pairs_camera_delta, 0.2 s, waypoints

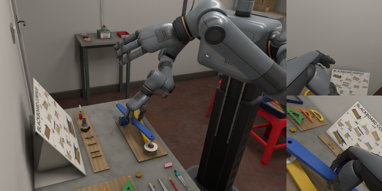R -36 116 1183, -8 84 53, -84 23 -48, 22, tips 17 27 123, 25 65 125, 6 66 124, -13 42 56. L -19 -138 714, -45 21 87, 83 -25 50, 96, tips 17 13 122, 29 -106 124, 6 -107 125, -18 -107 121. Camera 791, 6 -87 -49

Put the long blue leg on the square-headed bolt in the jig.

R: position x=+0 y=+4 z=+3 rotation rx=+0.1 ry=-0.5 rz=+1.0 grip=-15 thumb thumb_x=+3 thumb_y=+26 thumb_z=-9 index index_x=-1 index_y=-15 index_z=-5 middle middle_x=+0 middle_y=-13 middle_z=-5 ring ring_x=+0 ring_y=+0 ring_z=+0 | L: position x=+0 y=+0 z=+0
